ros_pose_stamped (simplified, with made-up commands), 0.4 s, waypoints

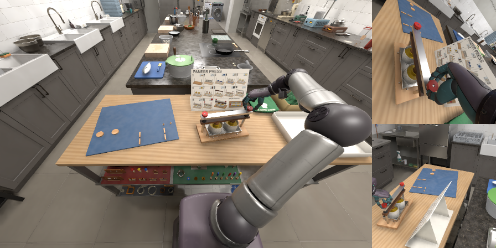R 571 -219 1038, 0 0 -100, 49 87 0, 25, tips 15 26 124, 25 65 126, 6 67 125, -10 40 64, -21 39 57. Base. Head 0 48. Camera 22 152 1511, 67 0 -74, 0 -100 0
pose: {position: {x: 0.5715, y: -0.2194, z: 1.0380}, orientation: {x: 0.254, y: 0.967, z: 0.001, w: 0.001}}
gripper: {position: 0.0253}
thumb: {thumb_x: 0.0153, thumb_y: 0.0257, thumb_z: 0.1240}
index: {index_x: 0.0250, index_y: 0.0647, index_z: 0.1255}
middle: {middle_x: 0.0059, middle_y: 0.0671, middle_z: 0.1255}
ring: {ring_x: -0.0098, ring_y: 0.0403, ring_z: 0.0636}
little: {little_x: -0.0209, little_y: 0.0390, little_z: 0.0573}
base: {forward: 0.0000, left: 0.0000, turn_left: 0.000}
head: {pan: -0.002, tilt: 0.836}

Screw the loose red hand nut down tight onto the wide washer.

pose: {position: {x: 0.5718, y: -0.2196, z: 1.0393}, orientation: {x: 0.393, y: 0.919, z: 0.001, w: 0.000}}
gripper: {position: 0.0103}
thumb: {thumb_x: 0.0193, thumb_y: 0.0657, thumb_z: 0.1059}
index: {index_x: 0.0200, index_y: 0.0417, index_z: 0.1165}
middle: {middle_x: 0.0049, middle_y: 0.0461, middle_z: 0.1155}
ring: {ring_x: -0.0097, ring_y: 0.0403, ring_z: 0.0589}
little: {little_x: -0.0208, little_y: 0.0393, little_z: 0.0546}
